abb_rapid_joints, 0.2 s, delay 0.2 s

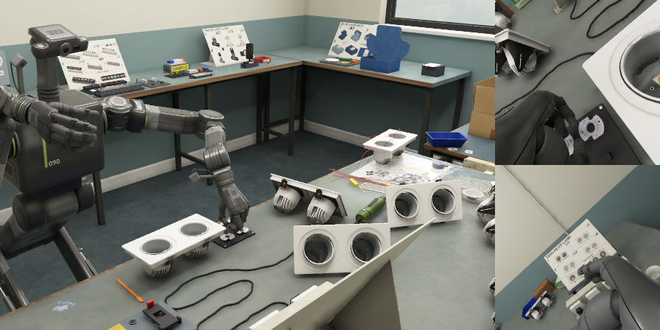R joints 76 29 -14 122 40 -94 109, 530 -152 1241, 56 80 -21, 81 -58 -4, 96, tips 15 -12 123, 21 106 124, 4 106 125, -13 107 122, -28 104 102. L joints 74 60 -74 105 59 -68 43, 520 285 796, -16 1 -99, -98 7 16, 6, tips 18 -32 106, 18 -63 108, 6 -43 74, -10 -41 66, -21 -39 59. Torso joints 211. Base. Camera 1499 -721 1572, -62 69 -37, 74 67 1
T_ROB_R: MoveAbsJ [75.6,28.5,-14.1,121.6,40.3,-94.4,109.5], vmax, fine, tool0;
T_ROB_R: g_MoveTo 96.0;
T_ROB_R: Set_thumb [14.9,-12.0,123.1];
T_ROB_R: Set_index [21.1,105.6,124.2];
T_ROB_R: Set_middle [3.9,106.3,125.3];
T_ROB_R: Set_ring [-12.5,106.7,121.6];
T_ROB_R: Set_little [-28.1,104.4,102.2];
T_ROB_L: MoveAbsJ [73.9,60.0,-74.2,104.7,59.1,-67.5,43.4], vmax, fine, tool0;
T_ROB_L: g_MoveTo 6.1;
T_ROB_L: Set_thumb [17.7,-31.9,106.1];
T_ROB_L: Set_index [18.1,-62.9,108.1];
T_ROB_L: Set_middle [5.9,-43.1,74.0];
T_ROB_L: Set_ring [-9.9,-40.6,65.6];
T_ROB_L: Set_little [-21.1,-39.2,59.4];
Set_torso [210.6];
Set_base [0.0,0.0,0.0];

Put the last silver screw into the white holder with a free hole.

T_ROB_L: MoveAbsJ [71.3,67.6,-74.2,121.4,49.9,-66.4,55.3], vmax, fine, tool0;
T_ROB_L: g_MoveTo 5.9;
T_ROB_L: Set_thumb [18.0,-31.9,106.1];
T_ROB_L: Set_index [18.1,-62.2,108.1];
T_ROB_L: Set_middle [5.8,-43.2,74.2];
T_ROB_L: Set_ring [-10.0,-40.7,65.1];
T_ROB_L: Set_little [-21.6,-39.4,59.0];
Set_base [-0.1,0.1,0.0];
